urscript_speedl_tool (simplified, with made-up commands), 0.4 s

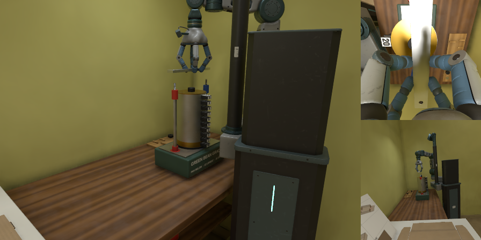R 56 68 1075, -1 100 0, -6 0 100, 41, tips 0 -30 156, 30 0 157, 0 30 156, -30 0 157. Base. Camera 478, 0 26 97, 100 0 0

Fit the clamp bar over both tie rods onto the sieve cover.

speedl(in_tool([-0.010, -0.047, 0.062, 0.00, 0.00, 0.00]), a=5)
rq_move(212)
set_thumb([0.000, 0.000, 0.000])
set_index([0.000, 0.000, 0.000])
set_middle([0.000, 0.000, 0.000])
set_ring([0.000, 0.000, 0.000])
set_base([0.000, 0.000, 0.000])
